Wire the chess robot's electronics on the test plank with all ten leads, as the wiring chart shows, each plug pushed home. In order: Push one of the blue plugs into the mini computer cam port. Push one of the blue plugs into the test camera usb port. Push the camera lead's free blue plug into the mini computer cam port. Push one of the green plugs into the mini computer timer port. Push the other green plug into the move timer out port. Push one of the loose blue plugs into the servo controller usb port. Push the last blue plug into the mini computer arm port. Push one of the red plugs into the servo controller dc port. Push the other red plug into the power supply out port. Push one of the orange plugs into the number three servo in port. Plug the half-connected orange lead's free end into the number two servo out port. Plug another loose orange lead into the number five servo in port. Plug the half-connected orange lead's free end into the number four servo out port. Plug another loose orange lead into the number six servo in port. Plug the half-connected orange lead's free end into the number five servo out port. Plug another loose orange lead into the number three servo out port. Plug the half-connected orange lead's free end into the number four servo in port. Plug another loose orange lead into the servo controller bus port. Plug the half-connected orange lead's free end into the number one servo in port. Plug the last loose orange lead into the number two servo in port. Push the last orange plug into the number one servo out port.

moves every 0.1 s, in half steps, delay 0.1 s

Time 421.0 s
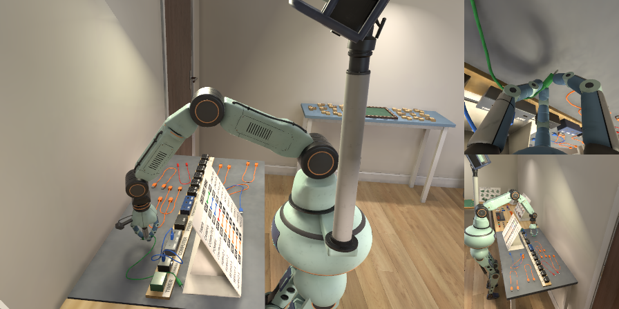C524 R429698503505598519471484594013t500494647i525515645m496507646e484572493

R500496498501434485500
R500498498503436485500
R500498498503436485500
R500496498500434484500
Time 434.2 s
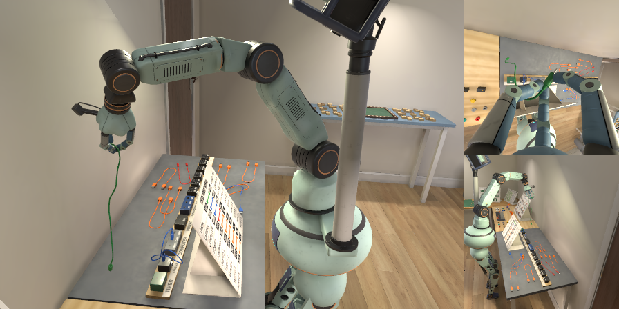C524 R421592460475589538546477586012t500496646i527514646m498506646e515536472

R464504502
R466504504
R472502502
R478500501
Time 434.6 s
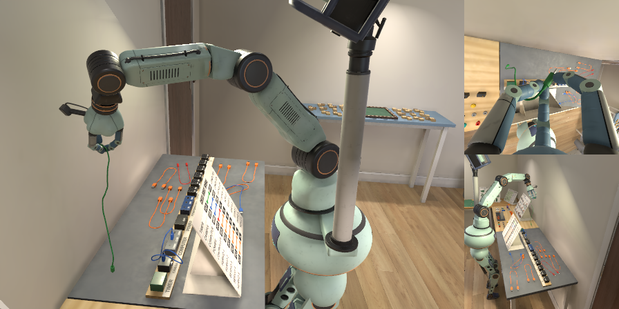C524 R414592460474589538546477586012t500496646i527514646m498506646e509542471

R488500501502500501500
hold
hold
hold
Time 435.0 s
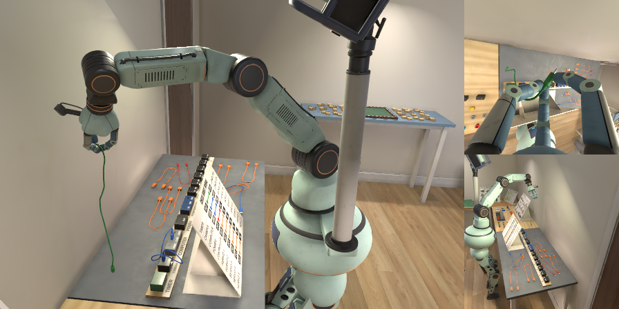C524 R412592460474588539546476585012t500496646i527514646m498506646e508543470

hold
hold
hold
R500524500498500499500
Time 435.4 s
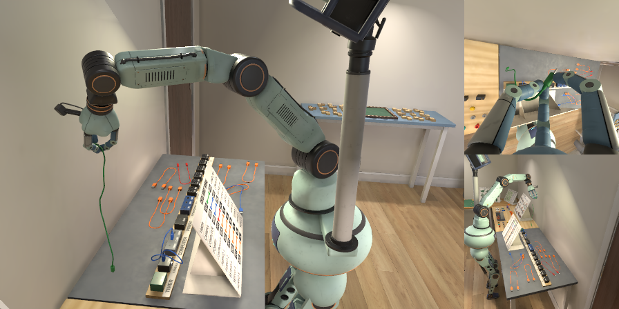C524 R412592460474588539546476585012t500496646i527514646m498506646e508543470

R499548502496500499500
R496566507495500497500
R497576513495500497500
R499574531493500497500
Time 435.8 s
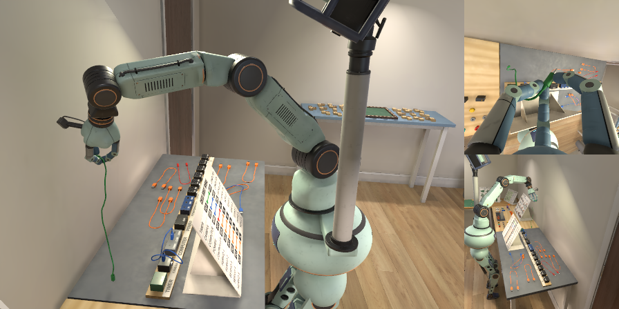C524 R412606462475590536546478586012t500496646i527514646m498506646e507544471

R502562551493500496500
R505550565493498496500
R506544570493500497500
R509540574495500497500
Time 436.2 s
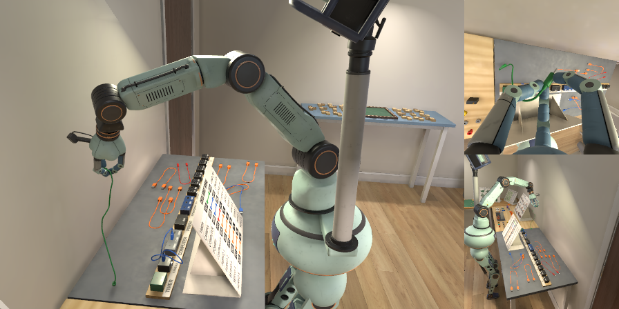C524 R412618474478592532545481587012t500496646i527514646m498506646e507542478

R507540574495500495500
R507540574493500496500
R507540574493500496500
R507542574495500497500
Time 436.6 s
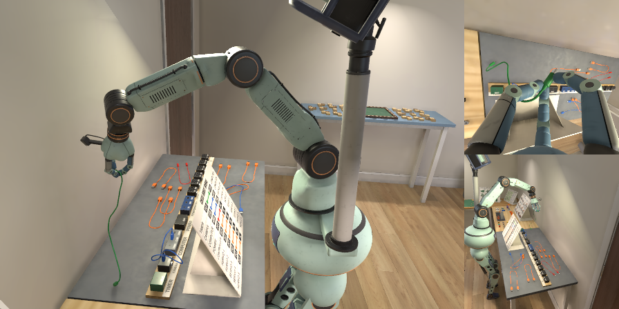C524 R414627491481594527544483588012t500496646i527514646m498506646e507540486

R507542572495500497500
R507542572495500495500
R507542572495500495500
R508546570495500497500
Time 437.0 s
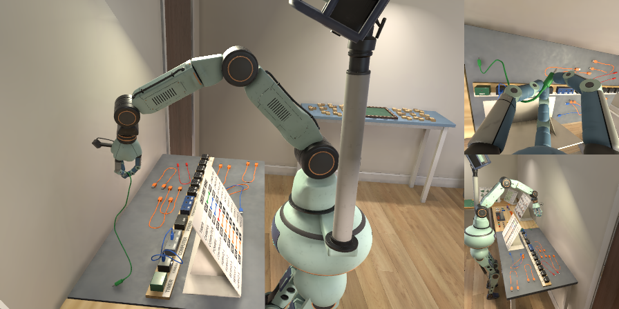C524 R415636506484596524544485589012t500496646i527514646m498506646e505542493

R508548568495500497500
R509548566495500497500
R509550566495500497500
R509554564493500496500
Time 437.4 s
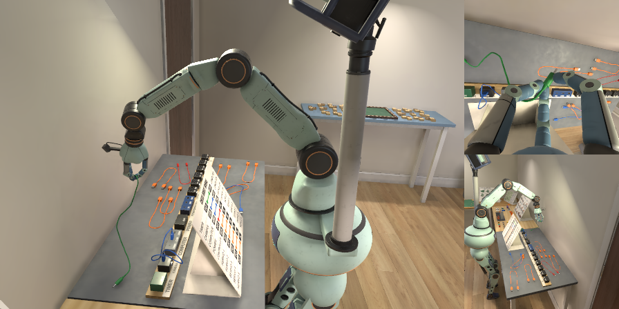C524 R417647521486597520544488589012t500496646i527514646m498506646e501546501

R509554564493500496500
R509554564495500497500
R508552562495500497500
R508544552
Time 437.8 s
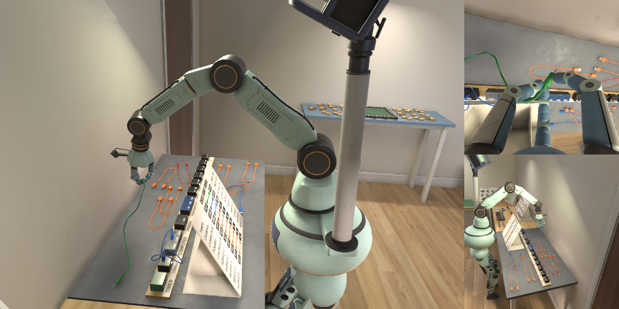C524 R419659535489598515543491590012t500496646i527514646m498506646e497552509

R505534540498500499500
R503518520
hold
hold
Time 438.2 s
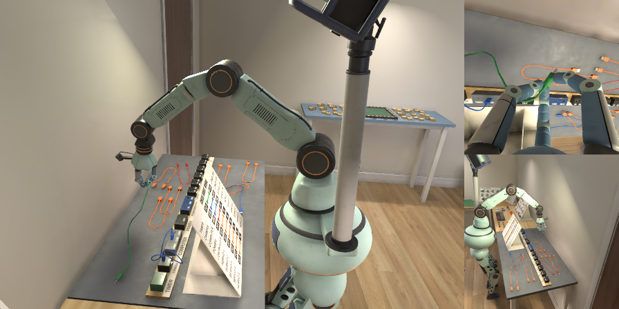C524 R420664540490599514543491590012t500496646i527514646m498506646e496555512

hold
R500500500
hold
hold
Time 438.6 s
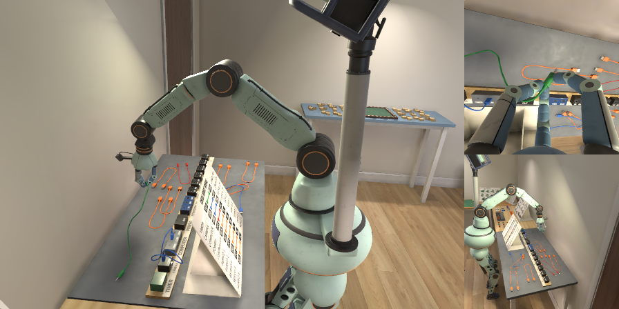C524 R420664540490598514543491590012t500496646i527514646m498506646e496555512

hold
R506512474496496491500
R512526444490492482500
R514540421486486476500i490495496
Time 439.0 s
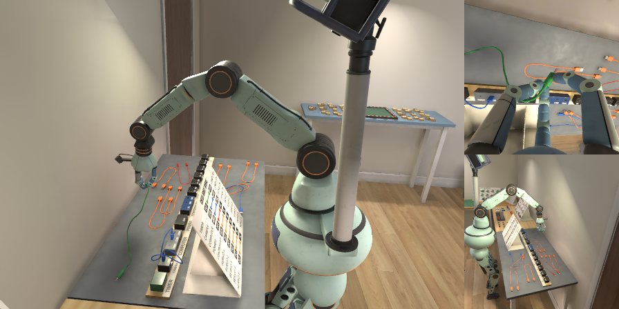C524 R421667534496599511540492591012t500496646i527514646m498506646e494557511

R516546410483482473500
R519548405482478475500
R520548403482476477500
R525546404480476468500
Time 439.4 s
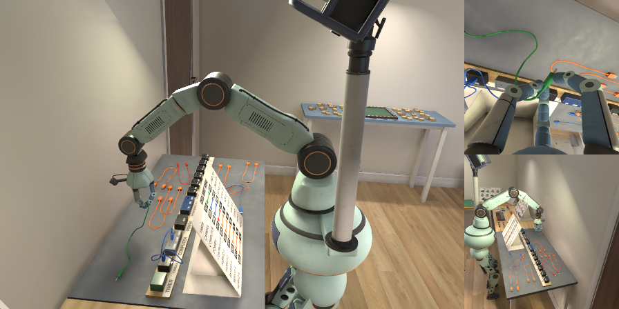C524 R426677513514599499523497597012t500496646i527514646m498506646e488566504

R529542411478478458500
R537530430476480450500
R549518445473484445500
R566508458470488441500
